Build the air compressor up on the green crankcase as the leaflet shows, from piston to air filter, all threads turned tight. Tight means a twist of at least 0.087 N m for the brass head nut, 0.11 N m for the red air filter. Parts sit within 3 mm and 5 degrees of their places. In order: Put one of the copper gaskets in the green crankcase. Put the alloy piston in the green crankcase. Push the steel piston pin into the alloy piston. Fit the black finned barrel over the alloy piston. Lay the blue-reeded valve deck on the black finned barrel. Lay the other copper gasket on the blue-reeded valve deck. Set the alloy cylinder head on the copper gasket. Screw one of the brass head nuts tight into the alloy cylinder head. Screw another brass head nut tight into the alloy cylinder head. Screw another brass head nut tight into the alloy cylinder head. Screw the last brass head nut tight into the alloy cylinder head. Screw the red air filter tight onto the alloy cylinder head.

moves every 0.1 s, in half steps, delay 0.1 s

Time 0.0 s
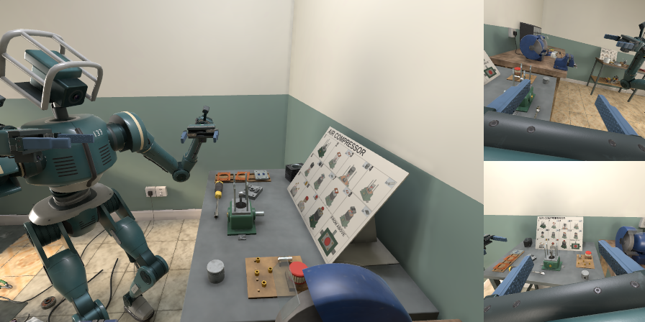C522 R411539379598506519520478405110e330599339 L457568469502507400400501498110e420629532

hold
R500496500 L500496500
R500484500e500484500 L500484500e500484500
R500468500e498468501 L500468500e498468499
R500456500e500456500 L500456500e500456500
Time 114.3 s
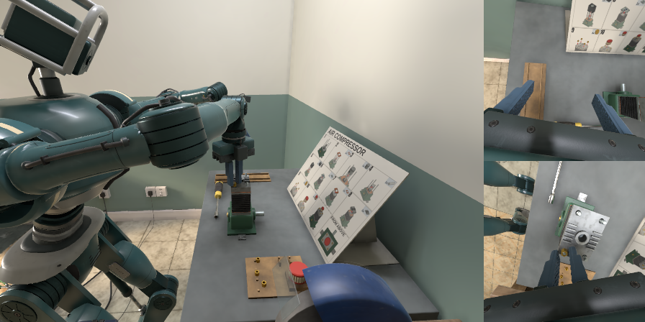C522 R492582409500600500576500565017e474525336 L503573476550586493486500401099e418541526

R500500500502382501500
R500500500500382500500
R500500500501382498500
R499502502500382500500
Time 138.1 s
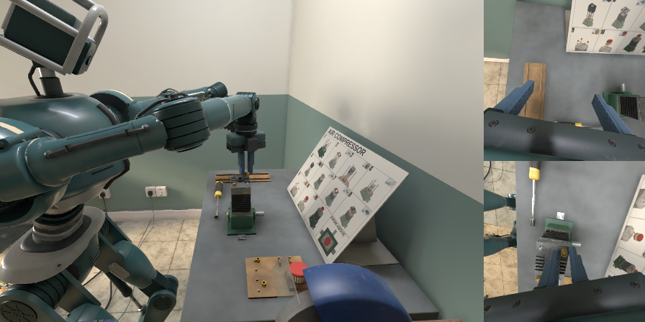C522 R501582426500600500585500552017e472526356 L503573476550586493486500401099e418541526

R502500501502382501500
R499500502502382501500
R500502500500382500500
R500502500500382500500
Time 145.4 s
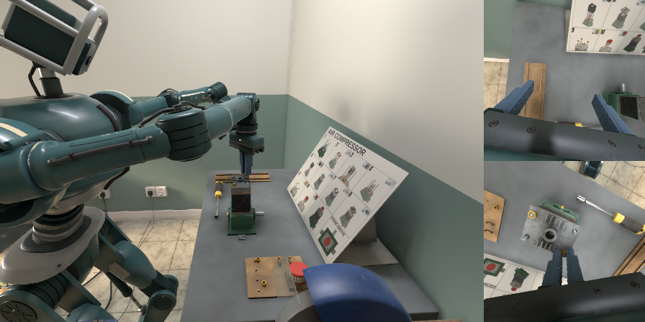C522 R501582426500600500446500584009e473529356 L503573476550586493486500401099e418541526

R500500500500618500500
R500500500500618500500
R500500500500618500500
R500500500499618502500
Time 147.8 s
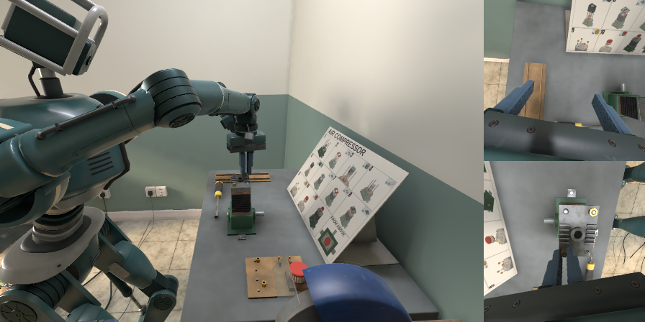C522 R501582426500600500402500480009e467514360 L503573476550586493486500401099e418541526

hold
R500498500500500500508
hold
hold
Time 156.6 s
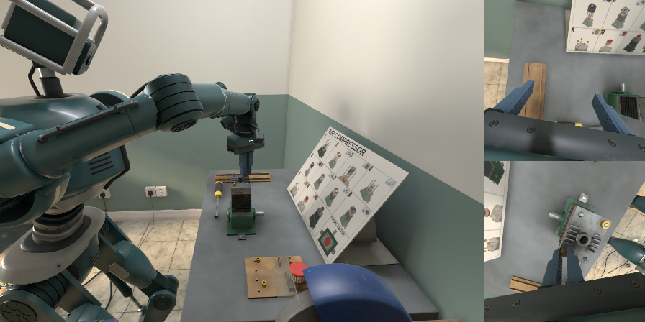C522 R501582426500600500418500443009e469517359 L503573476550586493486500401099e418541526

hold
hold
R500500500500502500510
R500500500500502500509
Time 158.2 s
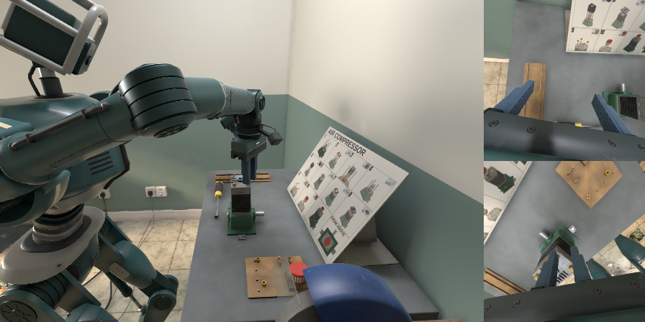C522 R503578401500600501453501412022e470512336 L503573476550586493486500401099e418541526

R506568419500436500500
R507578423500436500500
R506582425498438499500
R504582435500446500500
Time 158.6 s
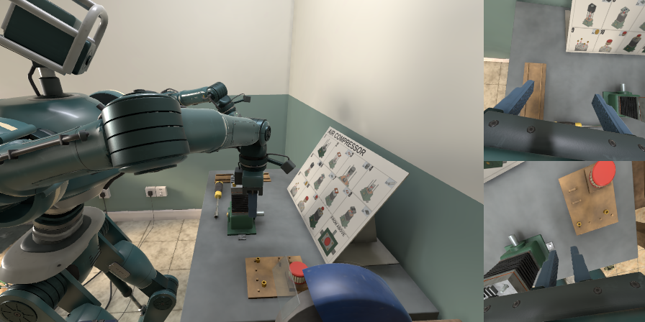C522 R505593383500600500499500400022e470520320 L503573476550586493486500401099e417541526

R504578446500454500500
R502564467500470500500
R501546486
R500524496500498500500
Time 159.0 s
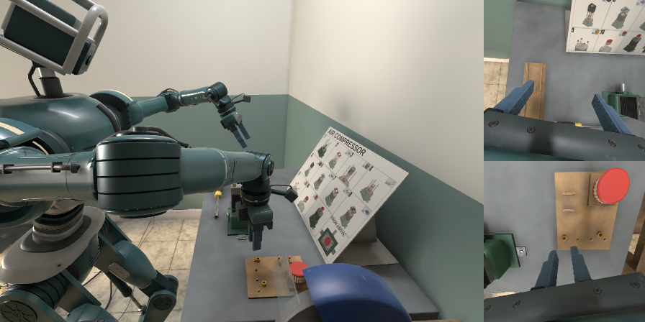C522 R506609374500600500527501404022e470530312 L503573476550586493486500401099e417541526

hold
hold
hold
R507516503
R515532506
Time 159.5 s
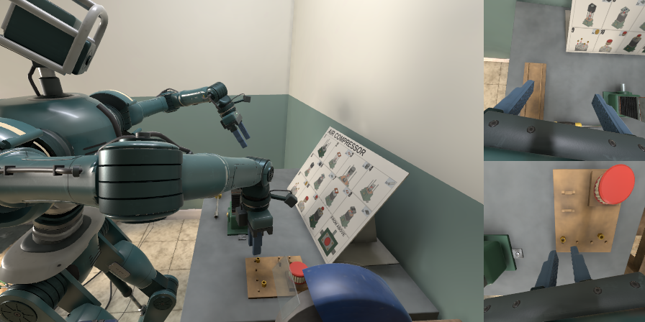C522 R506610373500600500527500404022e471531312 L503573476550586493486500401099e418541526

R513536505
R507530503
R502528501
R500524500
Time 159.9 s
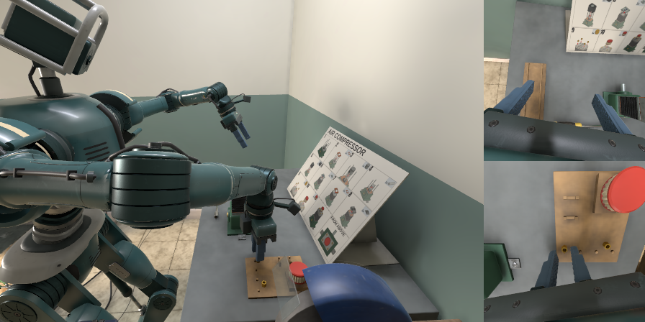C522 R508618374499600500527500404022e472535315 L503573476550586493486500401099e418541526

R500516500
hold
hold
R500500500500502500484
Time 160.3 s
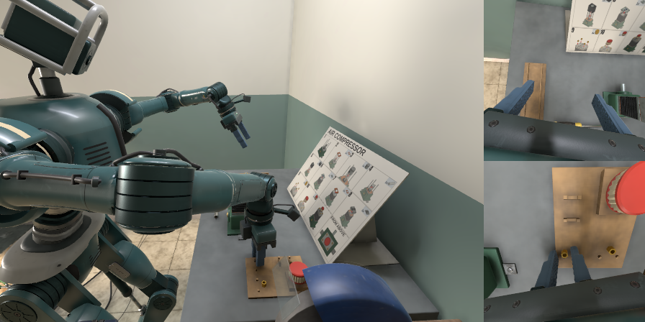C522 R508621374500600500527500404022e472536315 L503573476550586493486500401099e418541526

hold
hold
hold
hold
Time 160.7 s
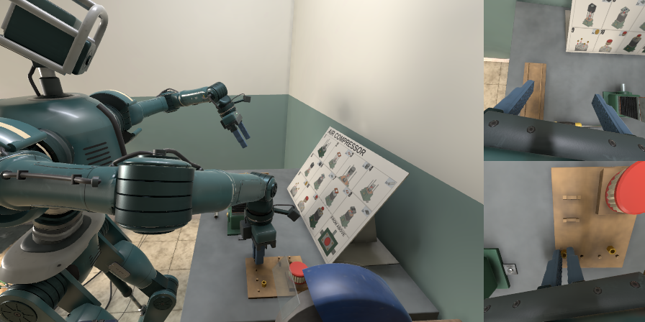C522 R508621374500600500526500403009e472536315 L503573476550586493486500401099e418541526

hold
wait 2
R500478500500498500500
R501458503500492500500e496470499
R503442514501470498500e498466506
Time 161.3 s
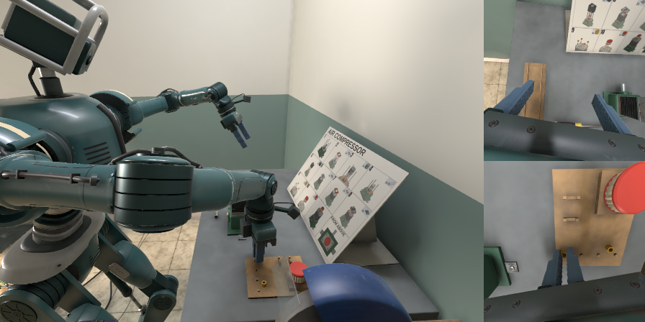C522 R509616374500600500528501404009e472533315 L503573476550586493486500401099e418541526

R507440526500442500500
R509440536500420500500
R512444541500410500500
R511444543500406500500
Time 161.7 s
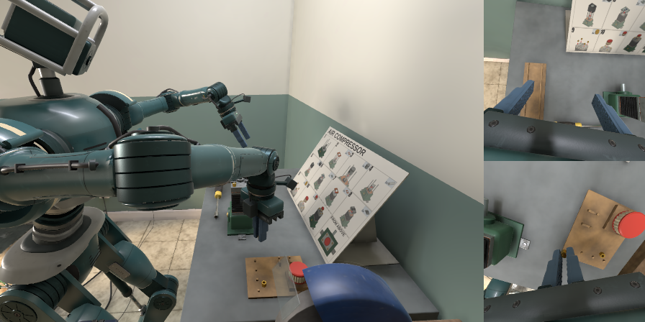C522 R510605380500600500567500426009e472530317 L503573476550586493486500401099e418541526

R514444542500404500500
R514444542500402500500
R511446543500404500500
R508446544503402499500
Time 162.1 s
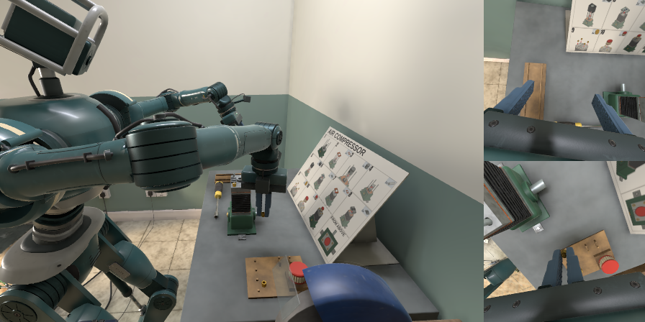C522 R513591391500600500600500496009e474527327 L503573476550586493486500401099e418541526

R504450545503404499500
R499456545500404500500e499484540
R493462545500404500500
R485466548500404500500
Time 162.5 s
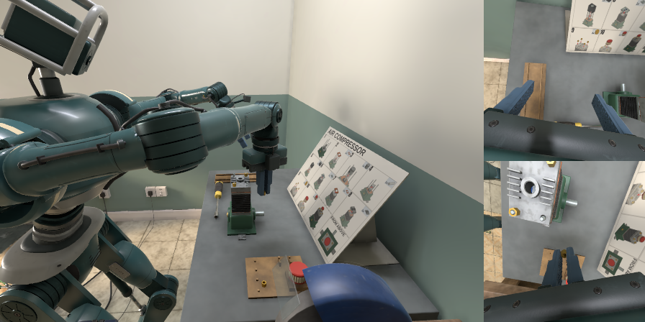C522 R513583399500600500583500556009e474525333 L503573476550586493486500401099e418541526

R479470548500404500500
R472474549501404498500
R467478551501402498500
R462484552500404500500
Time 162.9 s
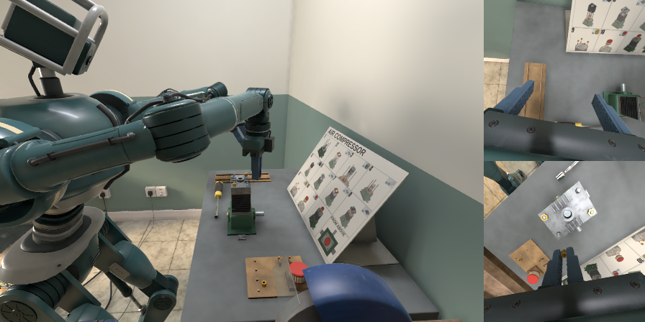C522 R506576411500600500518500598009e474524343 L503573476550586493486500401099e418541526

R458486552500404500500
R456488551500404500500
R454490551500408500500
R461500545502420501500
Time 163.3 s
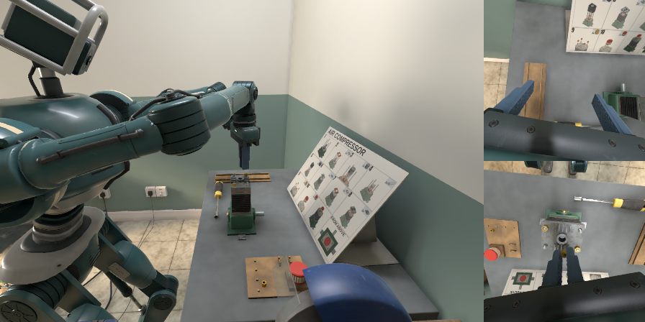C522 R498573421500600500457500590009e473524349 L503573476550586493486500401099e418541526

R469510535502436501500
R482520519500462500500
R493526508500484500500
R499520504500496500500
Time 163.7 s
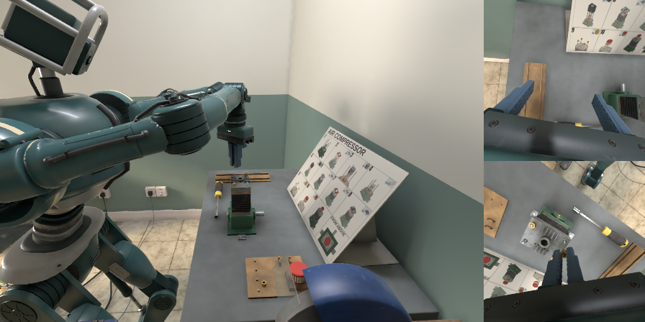C522 R493577427500600500425500566009e473527354 L503573476550586493486500401099e418541526

hold
R500500500500500500500
hold
hold
R497502497
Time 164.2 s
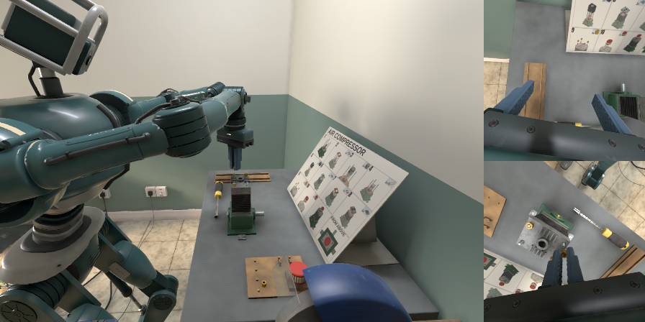C522 R493578427500600500425500566009e473527354 L503573476550586493486500401099e418541526

R494506493
R495508491
R496508494
R499508497
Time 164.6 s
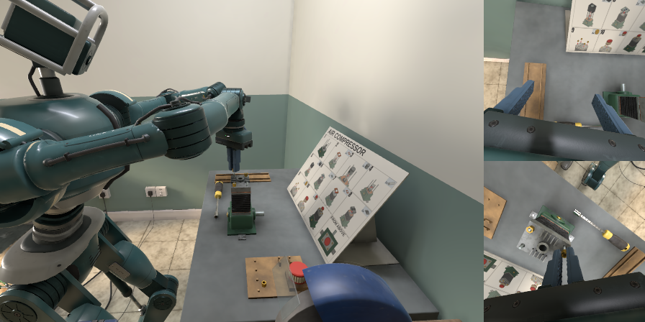C522 R492579426500600500425500566009e473527353 L503573476550586493486500401099e418541526

R499510497
R500512500e500498500
R500512500
R500512500
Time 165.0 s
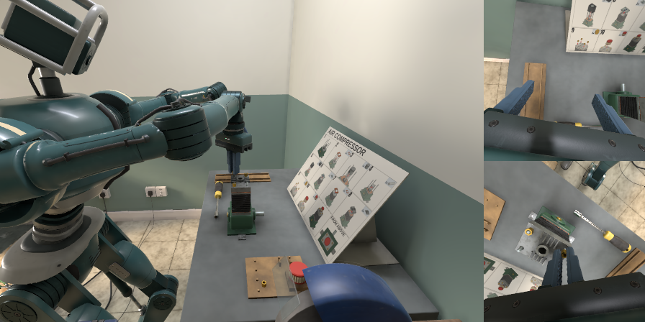C522 R492581426500600500425500566009e473528352 L503573476550586493486500401099e418541526

R500510500
hold
R500500500
hold
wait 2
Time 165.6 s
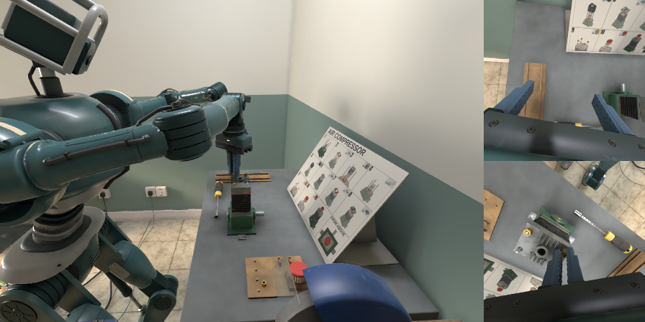C522 R492582426500600500425500566009e473528352 L503573476550586493486500401099e418541526

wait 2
R499500497500548500500
R499500497500596500500
R499500497499616502500
R500500500499620502500
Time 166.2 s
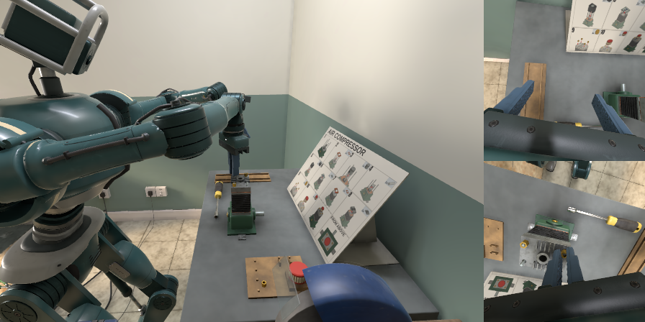C522 R492582426500600501460500592009e473527352 L503573477550586493486500401099e417541526

R500500500497620501500
R500500500497620501500
R500500500500618500500e496480500
R500500500500618500500
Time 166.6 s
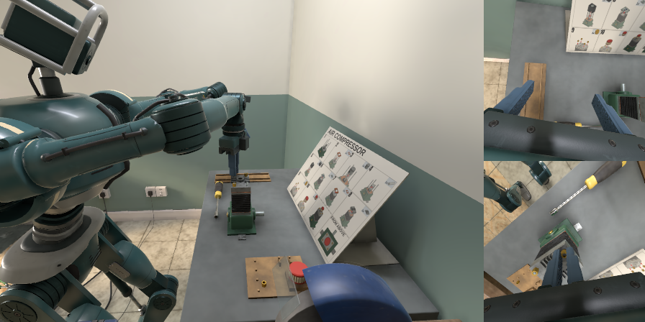C522 R492582426500600500545500589009e473525353 L503573476550586493486500401099e418541526

R500500500500618500500
R500500500500618500500
R500500500500618500500
R500500500498618499500
